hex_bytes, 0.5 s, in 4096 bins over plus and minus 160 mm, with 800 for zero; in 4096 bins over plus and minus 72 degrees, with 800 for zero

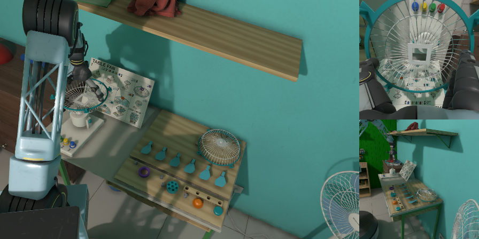R -369 878 988, -1 100 1, -92 -1 38, 152, tips 0 -108 162, 30 105 172, 0 117 162, -30 105 172. Camera 1151, 10 71 70, 99 -14 0

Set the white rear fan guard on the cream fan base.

86E96588A800800800000800803811800800800800800800800800800
